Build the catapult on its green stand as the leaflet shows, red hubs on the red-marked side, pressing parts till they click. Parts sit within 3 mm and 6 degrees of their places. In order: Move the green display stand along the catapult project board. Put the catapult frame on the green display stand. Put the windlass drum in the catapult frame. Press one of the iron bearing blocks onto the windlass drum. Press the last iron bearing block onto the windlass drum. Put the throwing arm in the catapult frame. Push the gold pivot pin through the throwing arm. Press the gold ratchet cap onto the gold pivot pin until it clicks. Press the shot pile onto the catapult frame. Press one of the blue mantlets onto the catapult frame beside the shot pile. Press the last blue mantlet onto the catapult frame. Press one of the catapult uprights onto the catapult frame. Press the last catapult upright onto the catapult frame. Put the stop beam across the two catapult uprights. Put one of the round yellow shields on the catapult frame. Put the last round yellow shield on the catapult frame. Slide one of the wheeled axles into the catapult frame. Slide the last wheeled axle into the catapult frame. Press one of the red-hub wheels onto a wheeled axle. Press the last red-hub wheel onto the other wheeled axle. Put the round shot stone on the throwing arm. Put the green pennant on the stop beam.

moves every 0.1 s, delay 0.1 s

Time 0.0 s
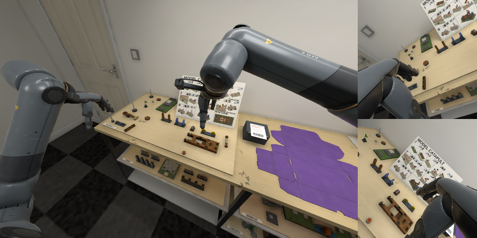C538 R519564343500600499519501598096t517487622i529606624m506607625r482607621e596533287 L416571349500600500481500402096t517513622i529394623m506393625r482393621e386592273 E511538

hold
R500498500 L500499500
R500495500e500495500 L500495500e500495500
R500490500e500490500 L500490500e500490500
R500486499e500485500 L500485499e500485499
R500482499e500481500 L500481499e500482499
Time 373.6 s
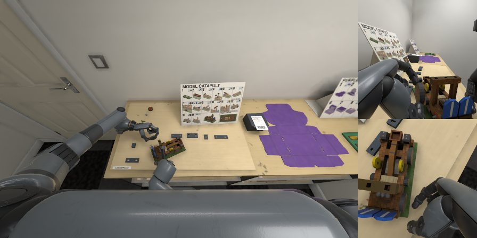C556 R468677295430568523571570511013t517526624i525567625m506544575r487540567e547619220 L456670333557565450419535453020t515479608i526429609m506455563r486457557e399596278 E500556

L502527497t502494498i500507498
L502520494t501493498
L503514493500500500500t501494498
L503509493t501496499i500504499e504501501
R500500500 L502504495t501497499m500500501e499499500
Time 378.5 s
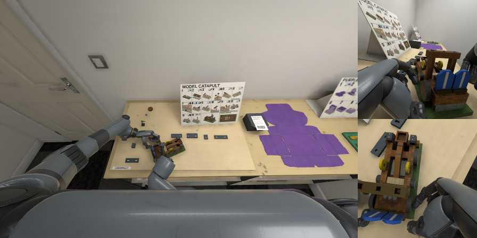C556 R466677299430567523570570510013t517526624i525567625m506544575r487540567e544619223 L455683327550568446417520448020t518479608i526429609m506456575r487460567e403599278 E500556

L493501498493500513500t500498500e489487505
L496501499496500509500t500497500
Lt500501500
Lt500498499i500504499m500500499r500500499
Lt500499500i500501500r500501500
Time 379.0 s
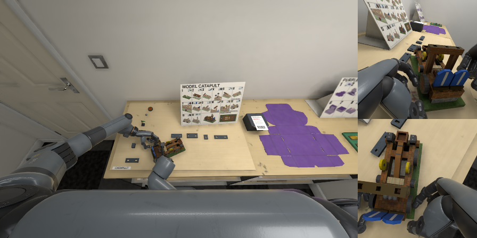C556 R466677299430567523570570510013t517526624i525568625m506544575r487540567e544619222 L452684326537571440415499447015t518476608i526433609m506456575r487460567e398595279 E500556

Ri500499501 Lt500497499i500503499r500500499
Lt500499500i500498500r500500501
Lm500500501
L502500499i500498501
R500500501 L503501498
R499500503 L503502496
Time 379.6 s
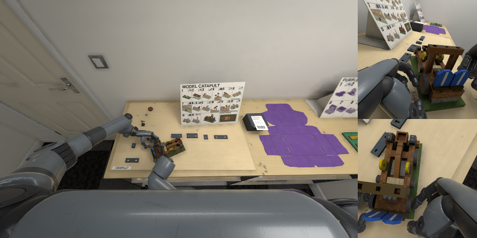C556 R466677299430567523570570510013t517526624i525567626m506544575r487540567e544619222 L452684326537571440415499447013t518474607i526433608m506456575r487460567e398595279 E500556

R498500505i500500499 L504501494
R497500507i500501499e500502510 L504501493
R496499509e503503514 L505503491i500499501
R496498509e504503513
R496498508i500503501e504503511
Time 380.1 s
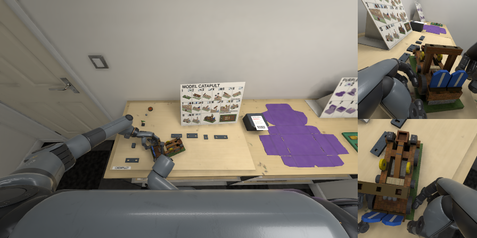C556 R466678300430568522571570509012t517526624i525565624m506544575r487540567e544620225 L454684325537572441416499446013t518474607i526434607m506456575r487460567e397595278 E500556

R497498505e504502507 L502502494i500498503
R499498503 L500501497i500497504
R501498499i500503501 L499500501i500497504
R502499496i500503501 L498500504
R502500495 L498499504
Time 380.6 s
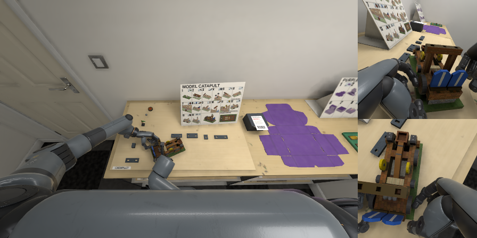C556 R466677299430568523571570509013t517526624i525568625m506544575r487540567e547620226 L453684325537571440415499447013t518474607i526432609m506456575r487460567e398595278 E500556

Ri500499500 Li500501499
hold
hold
Ri500499500 Li500501499
hold
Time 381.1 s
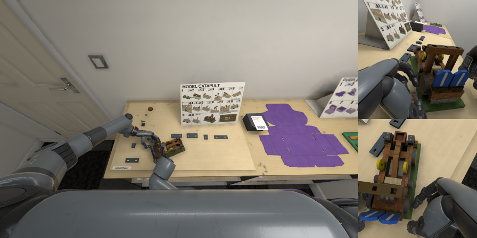C556 R467677298430567523570570510014t517526624i525568625m506544575r487540567e548620225 L452684326537571440415499447014t518474607i526432610m506456575r487460567e398595279 E500556

hold
hold
hold
L503500501502500494500t500502500i500498500
L505499503505499489500t500508501i501493500
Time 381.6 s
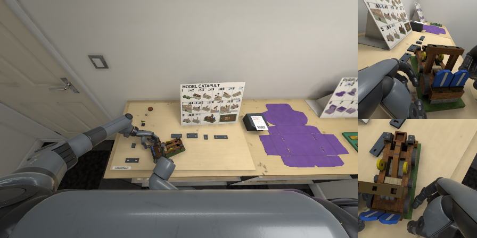C556 R467677298430567523570570510013t517526624i525567625m506544575r487540567e548620225 L452684326537571440415499447013t518474607i526433609m506456575r487460567e398595279 E500556

L506499502506499487500t500510500i501490500
L507499503506499486500t500508500
L507499503506499485500
L507499503506499486500i500499500
L505499502504499492500
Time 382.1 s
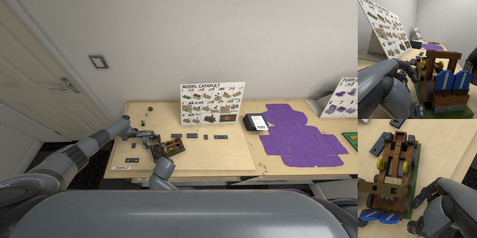C556 R467677298430567523570570510013t517526624i525567625m506544575r487540567e548620225 L456683328555566448419526447028t517484608i527423609m506456575r487460567e406601279 E500556

L502500500
L501500496
L502500493
L503500493
L503500495
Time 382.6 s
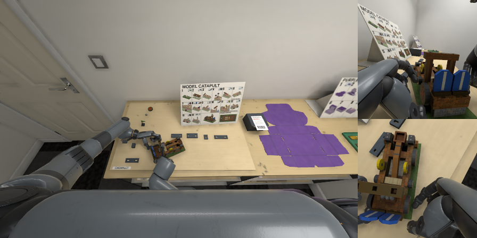C556 R467677298430567523570570510013t517526624i525567625m506544575r487540567e548620225 L458683327560564451421533448029t517485608i527423609m506456575r487460567e407602278 E500556

hold
hold
hold
Lt500495500i500505500
hold
Li500505500
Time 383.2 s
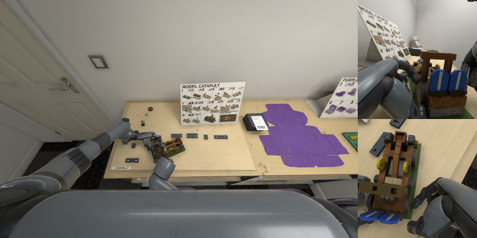C556 R467677298430567523570570510013t517526624i525567625m506544575r487540567e548620225 L459683326560564451421533448027t517484608i527424609m506456575r487460567e406602276 E500556

Lt500501500i500505500
Lt500502500i500505500
Lt500500499i500501500r500500499
Lt500496499i500501499m500500498r500500498
Lm500500497r500500497
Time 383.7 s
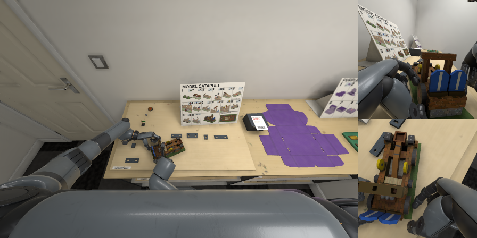C556 R467677298430567523570570510013t517526624i525567625m506544575r487540567e548620225 L459683326560564451421533448023t517483608i526431609m506456575r487460567e406602276 E500556

L499500500t500496500i500503499r500500497
L499499502m500500497r500500497
L500499503i500504499m500500497r500500497
L500500502t501496499i500504499m500500497r500500497
Li500504499m500500497r500500497
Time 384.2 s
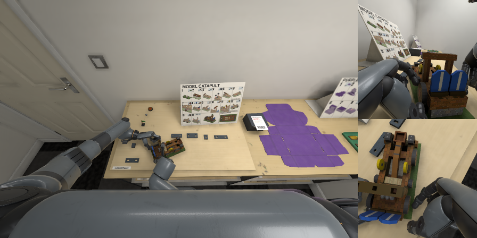C556 R467677298430567523570570510013t517526624i525567625m506544575r487540567e548620225 L459683326560564451421533448020t517480608i526430609m506456571r487460562e406602277 E500556

Lm500500497
Lm500500497r500499498
L500500502t500498499i500502499m500500499r500499500
L499500504t499500500i500501500m500500502r500500501
L498500505t500501500i500499500
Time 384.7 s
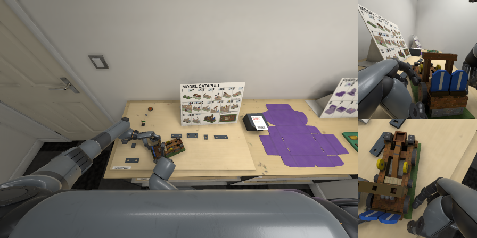C556 R467677298430567523570570510013t517526624i525567625m506544575r487540567e548620225 L459683327560564451421533448020t518479608i526430609m506456567r487459559e407602278 E500556

Lt500502500i500498500
Lt500503500i500497500
Lt500503500i500496500m500500503r500500503
Lm500500504r500500504
R506498499500498499500 L498497504501500500500t500503500i500495500m500500504r500500505
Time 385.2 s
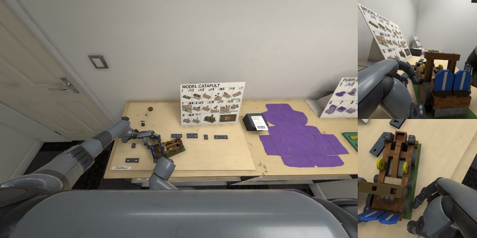C556 R467677298430567523570570510013t517526624i525567625m506544575r487540567e548620225 L458683328560564451422533448024t517482608i526427609m506456570r487460561e408602279 E500556

R516494498499495498500 L495493513503500502500m500500503
R528490500499492496500 L493487525507501506500r500500502e491487509
R540484505499488493500 L493482534513502511500r500500501
R547480510499485491500e532500509 L492479540518502514500m500500501
R549479512499483491500e535499513 L491478541521501514500
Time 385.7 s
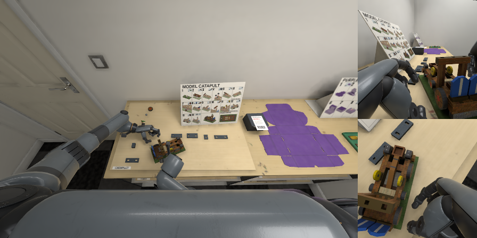C556 R479673298432572514573566518013t517526624i525567625m506544575r487540567e556620224 L455678338553574458418531453029t517485608i527422609m506456574r487460566e404597282 E500556

R550479514499482491500e535496514 L490478542522501514500
R550478514500482490500e535494513 L491478543523502514500
R550478513501483490500e536492513 L491479543523502513500
R550478513501483491500e537489512 L491479542523502512500
R550478515502483491500e536486512 L490479542524501511500
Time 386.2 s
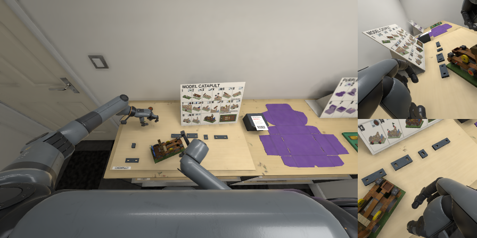C556 R506661304444583493574553543013t517526624i525567625m506544575r487540567e576617231 L449667363529596492409525467029t517485608i527422609m506456575r487460566e397588285 E500556

R549479517503483491500e535484512 L490480541525501510500
R548479519503484491500e534482512 L490480541525502510500
R547479521503484491500e533479511 L489481542525502509500
R546480522504484492500e532477508 L490482542525502508500
R546480523504484493500 L490483541525501507500
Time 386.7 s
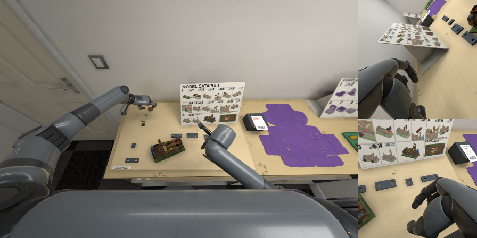C556 R534650314463591483563538567013t517526624i525567625m506544575r487540567e595608238 L442656387510593536403518481030t517485608i527422609m506456575r487460566e396583288 E500556

R547480521505484493500 L491485537523501505500
R548479518506484492500 L492490530519501504500
R549479514506483492500 L494497521514501503500
R550478510506483493500 L496504513509501501500
R551478506507483494500 L498507506505500500500
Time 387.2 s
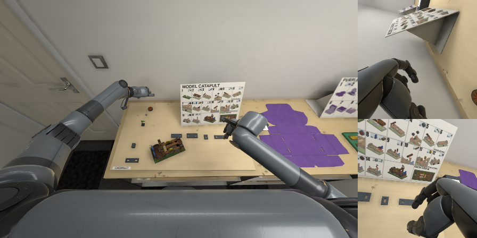C556 R560639325481597483543524587013t517526624i525567625m506544575r487540567e611592237 L437648407503574568401513490030t517485608i527422609m506456575r487460566e402586291 E500556

R551479502508483494500e517459471
R551479498508483494500e511462467
R551478494508483494500
R547480494508485495500
R541483497507487496500
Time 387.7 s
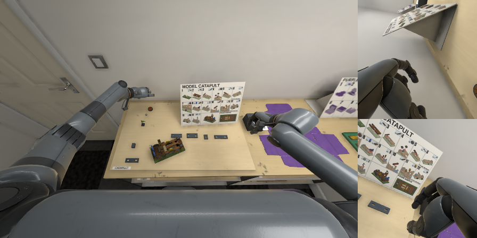C556 R589627327496600493513507599013t517526624i525567625m506544575r487540567e618572220 L436650408503571571401514490030t517485608i527422609m506456575r487460566e404588291 E500556

R529488499505491497500
R513495500502496498500
hold
R500500500
L500500500
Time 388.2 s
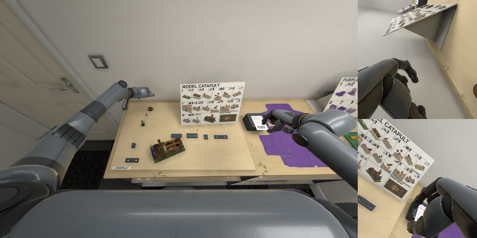C556 R601622326500600501499499600013t517526624i525567625m506544575r487540567e617566213 L436650408503571571401514490030t517485608i527422609m506456575r487460566e404588291 E500556

R500502499 L500502500
R500507500e500506500 L500507500e500504501
R500514500e501513500 L500513500e498512501
R500520500e500519500 L500520500e499519500
R500525500e500522500 L500525501e503522501
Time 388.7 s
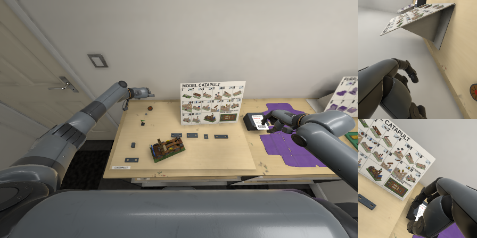C556 R601622326500600500499500600013t517526624i525567625m506544575r487540567e617566213 L436650408503571571401514490030t517485608i527422609m506456575r487460566e404587292 E500556

R500524500e500522501 L500525500e503523501
R500522500e500522500 L500522500e502522500
R500520500e500521500 L500520500e501520500
R500520500e500520500 L500519500e500519500
R499519500e500519500 L500519500e499519500
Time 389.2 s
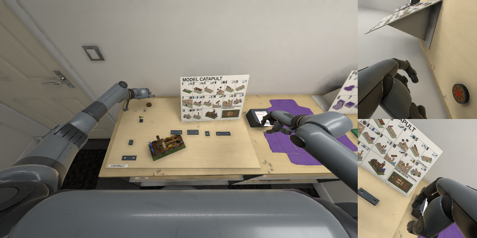C556 R601624326500600500499500600013t517526624i525567625m506544575r487540567e617567213 L436652409503571571401514490030t517485608i527422609m506456575r487460566e405588292 E500556

R499519500e500520500 L500519500e499520500
R500519500e500520500 L500520500e499520500
R500520500e500520500 L499520500e499521500
R500518500e500520500 L500517500e497520499
R500512500e500516499 L500511499e496516498
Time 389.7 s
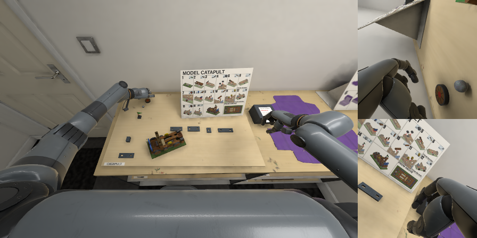C556 R601623326500600500499500600013t517526624i525567625m506544575r487540567e618567213 L436652409503571571401514490030t517485608i527422609m506456575r487460566e405588292 E500556

Re500507500 L500504500e498507499
R500500499
hold
L500501499
hold
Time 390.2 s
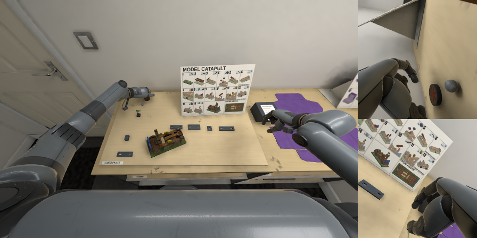C556 R601622326500600500499500600013t517526624i525567625m506544575r487540567e618566213 L437650409503571571401514490030t517485608i527422609m506456575r487460566e404587292 E500556

L500502500
L499509501500497500500
L498515501500495499500
L498516500500496499500
L499514500
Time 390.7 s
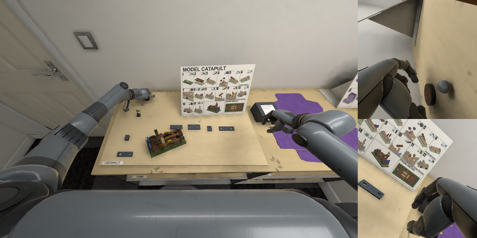C556 R601622326500600500499500600013t517526624i525567625m506544575r487540567e618566213 L436654409501571571402514486030t517485608i527422609m506456575r487460566e405589292 E500556

L500511500
L501507500
L500505499
hold
hold
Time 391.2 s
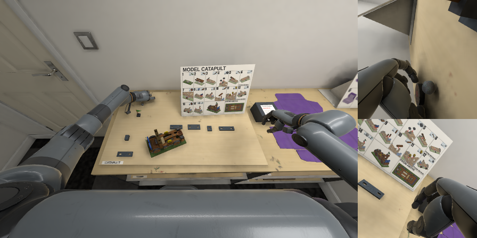C556 R601622326500600501499499600013t517526624i525567625m506544575r487540567e617566214 L436658409500570571402515485029t515485608i527422609m506456575r487460566e409591293 E500556

Lt502497500i500503500
Lt502495500i500504500
L500502500i500505500
L500499500t502496500i500505500
L499495500t501497500i499505500
L500490500t501502500i500501499
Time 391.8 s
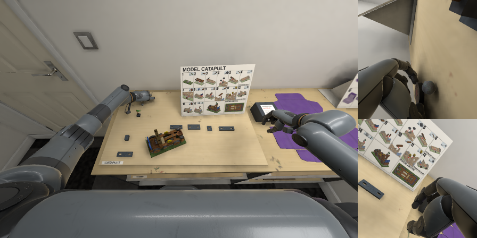C556 R601622326500600500499500600013t517526624i525567625m506544575r487540567e617566213 L436658409500571571402515485023t517480607i526427609m506456575r487460566e408590293 E500556

L500489500t500499499i500503498m500500499r500500499
L500493499t501495499i500506498m500500497r500500497
L500497500t500493499
Lt500492499i499507498m500500497r500500497
Li499507498m500500497r500500497
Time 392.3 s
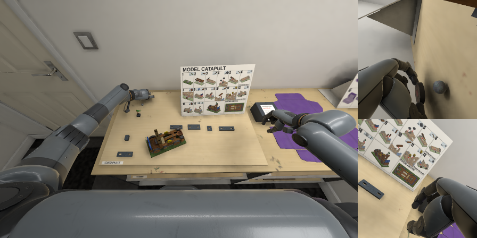C556 R601622326500600500499500600013t517526624i525567625m506544575r487540567e618566213 L436654409500571571402515485021t517480607i526429609m506456573r487460564e406589292 E500556

R500499500 L500499500t501492498m500500497
R500494500e500494500 L500494499i499508498m500500497r500500497e498492501
R500486500e500486500 L500486499t502493498i500506498m500500497e499483501
R500479499e500479500 L500478500m500500497r500499497e500478500
R500476499e500477500 L500475500m500500497e499478500
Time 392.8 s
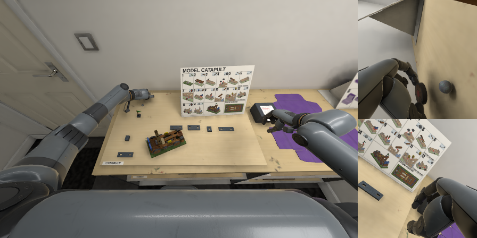C556 R601622326500600500499500600013t517526624i525567625m506544575r487540567e618566213 L436654409500571571402515485020t516479608i526430609m506456568r487459560e405589291 E500556

R500475500e500478500 L500475499t501493498m500500497r500499498e497478499
R500478500e500479500 L500479499e499479500
R500486500e500482500 L499486500e503482501
R500495500 Lm500499499r500499499
hold
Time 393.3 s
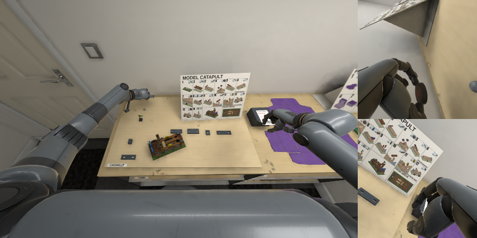C556 R601622326500600500499500600013t517526624i525567625m506544575r487540567e618566213 L436654409500571571402515485020t516479608i526430609m506456564r487458557e405589292 E500556

hold
hold
hold
R490503500498504501500 L504493495496500499500
R478507502496509503500 L509488488491500498500
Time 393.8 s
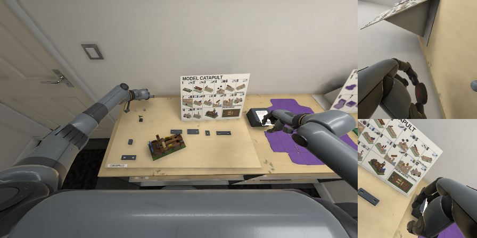C556 R601622326500600500500500600013t517526624i525567625m506544575r487540567e618566213 L436654408500571570402515485020t516479608i526430609m506455563r486457556e405589292 E500556

R466510504494514504500 L515490479485500497500
R458513505492517505500 L521495470479500495500
R453516505491519506500 L524498465476500493500t502492497i500507498
R451517503491521507500 L526498463474500492500
R451517500491521508500 L527498463474500491500
